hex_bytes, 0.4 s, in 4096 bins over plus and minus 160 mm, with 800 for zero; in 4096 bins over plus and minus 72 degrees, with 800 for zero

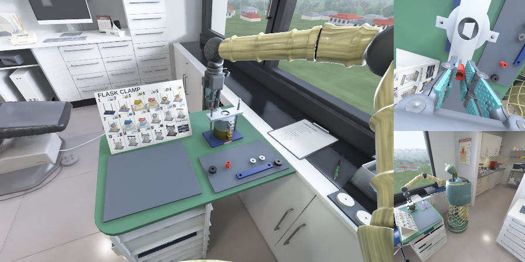R 70 428 701, 0 100 0, 36 0 -93, 15. Base. Head -5 40. Camera 656, 0 64 76, 100 0 0

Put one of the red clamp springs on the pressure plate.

7FA800881800800800EA1800800800800800
